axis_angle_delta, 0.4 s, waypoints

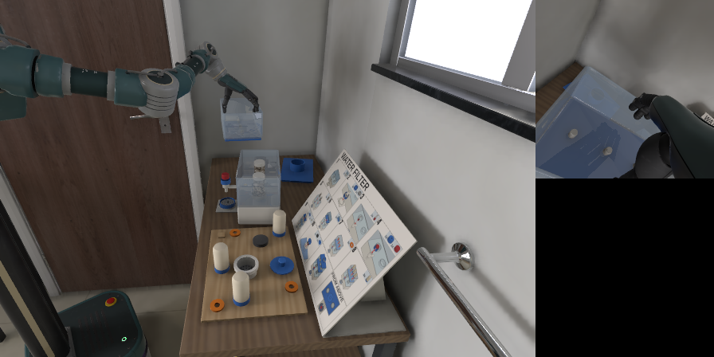R 724 -82 302, 1 0 -100, 86 -52 0, 96, tips 14 -5 123, 21 115 117, 5 108 120, -12 117 114, -28 117 92. Base. Camera 138 -1043 628, 53 70 -49, 80 -60 0

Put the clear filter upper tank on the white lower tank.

position: -2.8 -9.7 -0.3; rotation: -0.11 0.80 0.59 0.6; thumb: 0.1 -2.2 -0.8; index: 0.1 0.6 -0.3; middle: -0.1 1.3 -0.4; ring: -0.1 0.6 -0.3; little: 0.0 0.1 -0.1
base: 0.0 0.0 -0.1
